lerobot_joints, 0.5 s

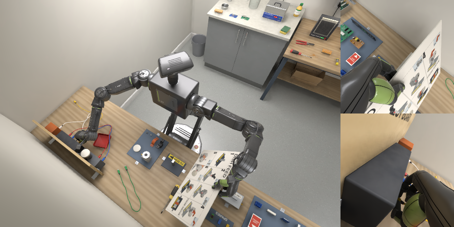R joints 79 42 -108 64 41 -80 129, 597 -477 64, 21 -23 -95, 6 -97 25, 0, tips 16 36 107, 18 58 108, 7 45 63, -10 43 56, -22 42 51. L joints 4 95 27 86 -80 93 -105, 412 503 404, 22 -66 -72, -49 -71 50, 0, tips 22 -46 121, 23 -59 124, 6 -52 122, -10 -43 56, -22 -42 51. Torso joints 440. Base. Camera 650 472 1364, -41 -34 -85, -57 82 -5
{"right_j1.pos": 79.3, "right_j2.pos": 41.8, "right_j3.pos": -107.7, "right_j4.pos": 63.8, "right_j5.pos": 40.9, "right_j6.pos": -80.1, "right_j7.pos": 128.6, "right_grip.pos": 0, "right_thumb_x.pos": 16.4, "right_thumb_y.pos": 36.4, "right_thumb_z.pos": 107.0, "right_index_x.pos": 18.4, "right_index_y.pos": 57.8, "right_index_z.pos": 107.8, "right_middle_x.pos": 6.6, "right_middle_y.pos": 44.7, "right_middle_z.pos": 62.6, "right_ring_x.pos": -10.1, "right_ring_y.pos": 43.0, "right_ring_z.pos": 55.7, "right_little_x.pos": -21.9, "right_little_y.pos": 41.5, "right_little_z.pos": 50.6, "left_j1.pos": 4.2, "left_j2.pos": 95.4, "left_j3.pos": 26.5, "left_j4.pos": 86.4, "left_j5.pos": -79.5, "left_j6.pos": 92.5, "left_j7.pos": -104.9, "left_grip.pos": 0, "left_thumb_x.pos": 21.6, "left_thumb_y.pos": -45.6, "left_thumb_z.pos": 120.7, "left_index_x.pos": 22.5, "left_index_y.pos": -58.8, "left_index_z.pos": 124.0, "left_middle_x.pos": 6.1, "left_middle_y.pos": -51.9, "left_middle_z.pos": 121.8, "left_ring_x.pos": -10.1, "left_ring_y.pos": -43.3, "left_ring_z.pos": 56.0, "left_little_x.pos": -22.0, "left_little_y.pos": -41.9, "left_little_z.pos": 51.1, "t1.pos": 439.6, "forward.pos": 0.0, "left.pos": 0.0, "turn_left.pos": 0.0}

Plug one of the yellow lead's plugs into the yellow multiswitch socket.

{"right_j1.pos": 79.7, "right_j2.pos": 42.5, "right_j3.pos": -107.4, "right_j4.pos": 65.3, "right_j5.pos": 40.6, "right_j6.pos": -80.5, "right_j7.pos": 128.9, "right_grip.pos": 16, "right_thumb_x.pos": 16.8, "right_thumb_y.pos": 25.2, "right_thumb_z.pos": 107.3, "right_index_x.pos": 16.8, "right_index_y.pos": 69.3, "right_index_z.pos": 107.6, "right_middle_x.pos": 6.6, "right_middle_y.pos": 43.2, "right_middle_z.pos": 68.6, "right_ring_x.pos": -10.1, "right_ring_y.pos": 41.5, "right_ring_z.pos": 59.7, "right_little_x.pos": -21.9, "right_little_y.pos": 40.5, "right_little_z.pos": 54.2, "left_j1.pos": 4.6, "left_j2.pos": 95.1, "left_j3.pos": 26.7, "left_j4.pos": 86.4, "left_j5.pos": -79.6, "left_j6.pos": 93.0, "left_j7.pos": -104.8, "left_grip.pos": 0, "left_thumb_x.pos": 18.2, "left_thumb_y.pos": -86.1, "left_thumb_z.pos": 87.3, "left_index_x.pos": 18.9, "left_index_y.pos": -33.0, "left_index_z.pos": 110.1, "left_middle_x.pos": 4.0, "left_middle_y.pos": -34.3, "left_middle_z.pos": 110.0, "left_ring_x.pos": -10.1, "left_ring_y.pos": -43.9, "left_ring_z.pos": 56.4, "left_little_x.pos": -21.4, "left_little_y.pos": -41.1, "left_little_z.pos": 51.8, "t1.pos": 439.7, "forward.pos": 0.5, "left.pos": 0.0, "turn_left.pos": 0.1}
